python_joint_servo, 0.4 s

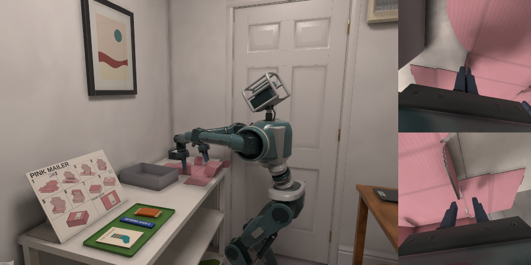R joints 86 21 -93 55 -85 99 -158, 547 -182 52, -27 -6 -96, 22 -98 0, 35. L joints 93 3 -115 40 -60 85 -134, 572 64 48, -20 -4 -98, 22 -97 -1, 2. Torso joints 330. Base. Camera -405 1407 574, 53 -83 -17, -84 -54 -1
right.servo_j([1.499, 0.363, -1.622, 0.959, -1.480, 1.734, -2.763])
right.gripper.move(0.035)
left.servo_j([1.625, 0.044, -2.003, 0.705, -1.055, 1.482, -2.334])
left.gripper.move(0.002)
torso.move(0.330)
base.move(0.000, 0.000, 0.000)

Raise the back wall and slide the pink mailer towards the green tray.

right.servo_j([1.498, 0.363, -1.622, 0.958, -1.480, 1.734, -2.764])
left.servo_j([1.859, 0.178, -2.165, 1.336, -1.322, 1.092, -1.857])
left.gripper.move(0.000)
